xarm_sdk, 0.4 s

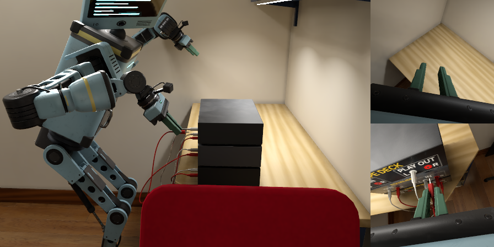R 386 -438 190, 63 10 -77, -5 -98 -17, 11. L 450 307 348, 64 38 -66, 50 -86 -1, 26. Base. Camera 434 -1461 551, -2 95 -32, 100 2 -1
right.set_servo_cartesian([385.6, -437.8, 189.6, -167.2, -38.2, -11.0])
right.set_gripper_position(83)
left.set_servo_cartesian([449.8, 307.1, 347.9, -179.5, -48.4, 29.8])
left.set_gripper_position(204)
base.move(0.0, 0.0, 0.0)

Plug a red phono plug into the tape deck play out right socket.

right.set_servo_cartesian([405.5, -438.6, 187.5, -167.7, -38.5, -11.4])
right.set_gripper_position(0)
left.set_servo_cartesian([450.0, 307.2, 347.9, -179.5, -48.3, 29.8])
base.move(-0.1, 0.0, 0.0)
